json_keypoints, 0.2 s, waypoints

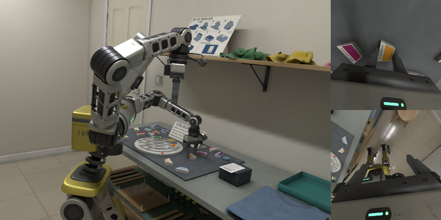R 283 -190 450, 0 0 -100, 0 -100 0, 110. L 425 386 29, 0 0 -100, -87 -49 0, 37. Base. Camera 268 -1121 598, -1 98 -20, 100 3 9
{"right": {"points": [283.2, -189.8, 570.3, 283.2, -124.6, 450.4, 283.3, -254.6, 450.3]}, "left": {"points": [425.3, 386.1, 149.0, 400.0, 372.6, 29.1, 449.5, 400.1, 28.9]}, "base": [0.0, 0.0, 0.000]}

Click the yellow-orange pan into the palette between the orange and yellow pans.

{"left": {"points": [425.3, 386.1, 161.0, 404.4, 375.0, 41.0, 445.2, 397.7, 40.9]}}
